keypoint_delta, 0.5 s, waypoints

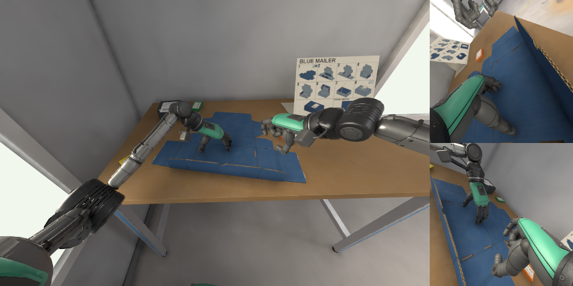R 171 302 355, -13 96 24, -45 -28 85, 28, tips 16 17 107, 16 77 108, 6 44 74, -10 40 66, -21 39 59. L -10 405 436, 1 99 11, -100 2 -8, 92, tips 13 8 124, 21 -99 125, 3 -97 125, -13 -100 122, -28 -98 106. Base. Camera 420, -2 65 76, 100 3 0

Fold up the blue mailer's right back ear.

R516516546501500494498506484t500500500i500500500m500500500r500500500l500500500 L496520503517501498488501495t502495501i500502501m500499501r500500500l500498500 B500500500
